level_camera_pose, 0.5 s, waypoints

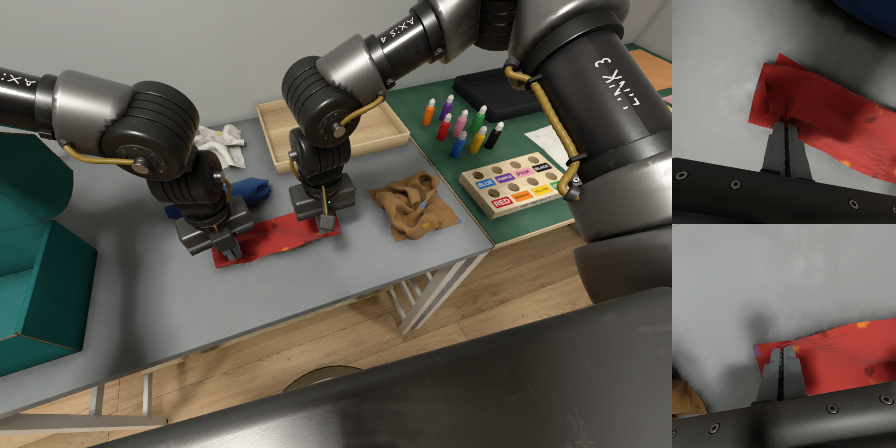R -24 483 331, 0 100 0, -94 0 -34, 2. L -200 482 268, 0 100 0, 86 0 51, 2. Base. Head -14 55. Camera 513, 0 82 57, 100 0 0
R494621333500600500406500466002 L450620317500600500586500551002 B500500500 E500500

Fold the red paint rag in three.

R495620333500600500406500466026 L449620316500600500586500551027
